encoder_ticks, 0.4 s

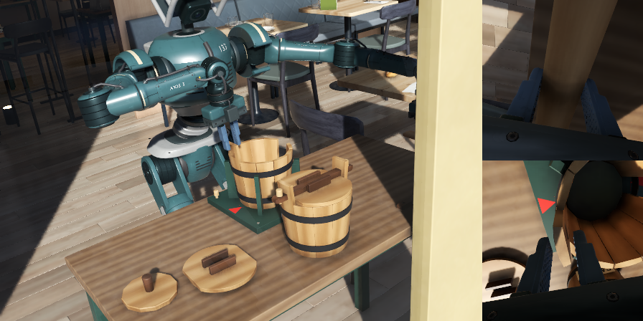R joints 95 41 -84 118 99 -90 -103, 379 -110 220, 0 11 -99, 0 99 11, 24. L joints 77 52 -77 50 83 -86 -4, 552 491 90, 0 -1 -100, -2 -100 1, 41. Torso joints 350. Base. Camera 1505 -810 756, -77 49 -41, 58 81 -11
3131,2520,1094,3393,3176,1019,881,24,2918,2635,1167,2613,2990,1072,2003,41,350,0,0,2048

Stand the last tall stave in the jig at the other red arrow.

3172,2502,1151,3336,3280,1012,833,32,2960,2783,1195,2945,3092,1021,2008,32,351,0,0,2048
